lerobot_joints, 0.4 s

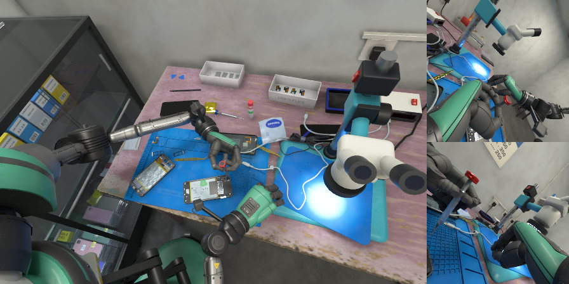R joints 28 13 -63 97 -42 -54 68, 514 85 48, 61 10 -79, 76 24 61, 0, tips 14 40 124, 22 48 125, 4 50 125, -12 51 122, -28 53 109. L joints 24 44 -26 73 133 -79 -16, 431 184 95, -55 -82 -14, -83 55 2, 0, tips 18 -37 106, 19 -54 107, 6 -46 62, -10 -43 56, -22 -42 51. Torso joints 246. Camera 362 -77 694, 13 52 -84, 88 -45 -15
{"right_j1.pos": 28.4, "right_j2.pos": 13.3, "right_j3.pos": -63.5, "right_j4.pos": 97.2, "right_j5.pos": -41.9, "right_j6.pos": -53.7, "right_j7.pos": 67.8, "right_grip.pos": 0, "right_thumb_x.pos": 13.6, "right_thumb_y.pos": 39.5, "right_thumb_z.pos": 123.5, "right_index_x.pos": 21.9, "right_index_y.pos": 48.3, "right_index_z.pos": 124.9, "right_middle_x.pos": 4.3, "right_middle_y.pos": 49.8, "right_middle_z.pos": 124.7, "right_ring_x.pos": -12.3, "right_ring_y.pos": 51.0, "right_ring_z.pos": 121.8, "right_little_x.pos": -27.8, "right_little_y.pos": 52.8, "right_little_z.pos": 109.2, "left_j1.pos": 24.3, "left_j2.pos": 43.8, "left_j3.pos": -25.9, "left_j4.pos": 72.9, "left_j5.pos": 132.9, "left_j6.pos": -79.2, "left_j7.pos": -15.8, "left_grip.pos": 0, "left_thumb_x.pos": 17.5, "left_thumb_y.pos": -37.2, "left_thumb_z.pos": 105.6, "left_index_x.pos": 19.3, "left_index_y.pos": -53.6, "left_index_z.pos": 107.5, "left_middle_x.pos": 6.4, "left_middle_y.pos": -45.6, "left_middle_z.pos": 62.3, "left_ring_x.pos": -10.4, "left_ring_y.pos": -42.9, "left_ring_z.pos": 55.9, "left_little_x.pos": -22.0, "left_little_y.pos": -41.6, "left_little_z.pos": 50.9, "t1.pos": 246.3}

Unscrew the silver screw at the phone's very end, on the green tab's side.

{"right_j1.pos": 28.5, "right_j2.pos": 13.4, "right_j3.pos": -63.4, "right_j4.pos": 97.4, "right_j5.pos": -41.8, "right_j6.pos": -53.8, "right_j7.pos": 67.6, "right_grip.pos": 0, "right_thumb_x.pos": 14.7, "right_thumb_y.pos": 42.4, "right_thumb_z.pos": 122.7, "right_index_x.pos": 22.4, "right_index_y.pos": 50.7, "right_index_z.pos": 124.9, "right_middle_x.pos": 4.3, "right_middle_y.pos": 49.6, "right_middle_z.pos": 124.6, "right_ring_x.pos": -12.3, "right_ring_y.pos": 50.9, "right_ring_z.pos": 121.8, "right_little_x.pos": -27.7, "right_little_y.pos": 53.4, "right_little_z.pos": 109.2, "left_j1.pos": 40.1, "left_j2.pos": 37.2, "left_j3.pos": -36.0, "left_j4.pos": 56.0, "left_j5.pos": 129.2, "left_j6.pos": -97.8, "left_j7.pos": -19.7, "left_grip.pos": 1, "left_thumb_x.pos": 20.6, "left_thumb_y.pos": -52.4, "left_thumb_z.pos": 96.6, "left_index_x.pos": 22.2, "left_index_y.pos": -38.7, "left_index_z.pos": 97.1, "left_middle_x.pos": 6.4, "left_middle_y.pos": -45.2, "left_middle_z.pos": 62.8, "left_ring_x.pos": -10.6, "left_ring_y.pos": -43.1, "left_ring_z.pos": 55.7, "left_little_x.pos": -21.6, "left_little_y.pos": -41.6, "left_little_z.pos": 50.8, "t1.pos": 245.3}
